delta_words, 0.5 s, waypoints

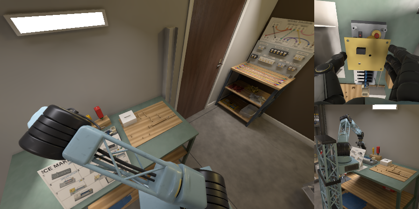R -567 787 437, 0 100 1, -56 -1 83, 114, tips 0 -69 177, 30 68 179, 0 68 178, -30 68 178. Base. Camera 928, 0 69 73, 100 0 0

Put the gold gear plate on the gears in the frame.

R left 26 down 28 near 13 tipaway 0 close 15t500525500i500487501m500488501r500486501 B500500500
